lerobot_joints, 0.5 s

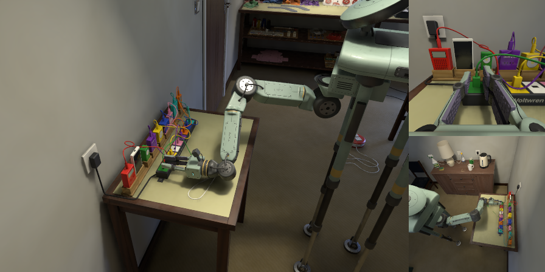R joints -20 102 -125 94 18 -93 -55, 739 494 63, 98 19 -5, 19 -98 -1, 25. Torso joints 599. Base. Camera 200 1275 872, 35 -73 -58, -90 -43 0
{"j1.pos": -20.1, "j2.pos": 102.3, "j3.pos": -124.6, "j4.pos": 94.0, "j5.pos": 18.0, "j6.pos": -93.0, "j7.pos": -54.7, "grip.pos": 21, "t1.pos": 599.3, "forward.pos": 0.0, "left.pos": 0.0, "turn_left.pos": 0.0}

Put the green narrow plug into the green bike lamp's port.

{"j1.pos": -18.7, "j2.pos": 106.4, "j3.pos": -115.3, "j4.pos": 101.3, "j5.pos": 29.7, "j6.pos": -98.8, "j7.pos": -56.2, "grip.pos": 50, "t1.pos": 599.8, "forward.pos": -0.1, "left.pos": 0.1, "turn_left.pos": 0.0}
